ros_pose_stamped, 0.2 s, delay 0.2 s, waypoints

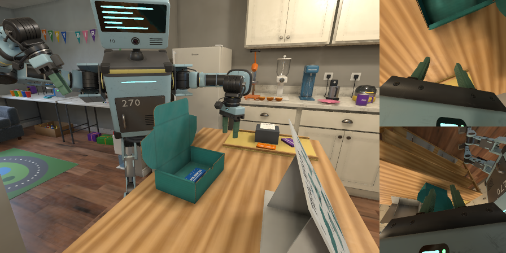R 417 -256 1190, -1 41 -91, -100 -6 -1, 36. L 465 362 989, -1 -1 -100, -98 -21 2, 61. Base. Camera 1202 -8 1274, -92 24 -30, 25 97 -1
right_pose: {position: {x: 0.4174, y: -0.2562, z: 1.1903}, orientation: {x: -0.711, y: 0.671, z: 0.148, w: 0.147}}
right_gripper: {position: 0.0359}
left_pose: {position: {x: 0.4647, y: 0.3618, z: 0.9891}, orientation: {x: 0.776, y: -0.630, z: -0.002, w: 0.008}}
left_gripper: {position: 0.0610}
base: {forward: 0.0000, left: 0.0000, turn_left: 0.000}

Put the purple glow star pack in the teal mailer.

right_pose: {position: {x: 0.4168, y: -0.2553, z: 1.1907}, orientation: {x: -0.712, y: 0.670, z: 0.148, w: 0.146}}
left_pose: {position: {x: 0.4369, y: 0.4867, z: 0.9900}, orientation: {x: 0.888, y: -0.461, z: -0.002, w: 0.003}}
left_gripper: {position: 0.0820}
base: {forward: 0.0000, left: 0.0001, turn_left: 0.000}
